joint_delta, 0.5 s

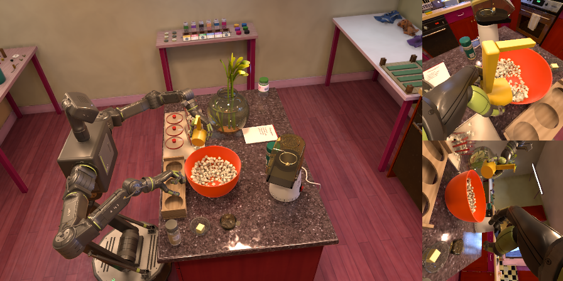R joints 127 80 -111 130 78 -36 -18, 472 -236 1168, 71 -7 -70, 34 91 25, 42, tips 15 19 124, 24 75 125, 6 76 125, -10 40 66, -21 39 59. L joints 84 40 -59 86 89 -78 43, 553 123 1144, -24 -45 -86, -96 23 15, 67, tips 17 -6 125, 21 -88 126, 4 -89 125, -13 -90 121, -28 -85 109. Torso joints 449. Base. Camera 671 -1178 2267, -3 75 -66, 100 -2 -7

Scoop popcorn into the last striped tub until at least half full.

R500501500501500500500501t500499500i500500500r500500500l500500500 L522305472340438533572485t500469496i500516500m500509499r501503500l500500500 B500500500
